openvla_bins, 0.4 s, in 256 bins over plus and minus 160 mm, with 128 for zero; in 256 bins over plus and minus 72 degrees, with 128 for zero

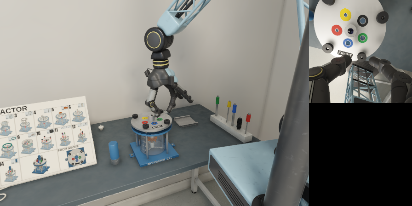R 37 27 774, 7 91 40, 81 -29 51, 37, tips 0 -32 176, 30 125 157, 0 29 178, -30 125 157. Base. Camera 535, -4 -93 -37

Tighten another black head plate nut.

90 118 143 125 62 102 62 128 128 128 128 128 128 128 128 128 128 128 128 128 128 128
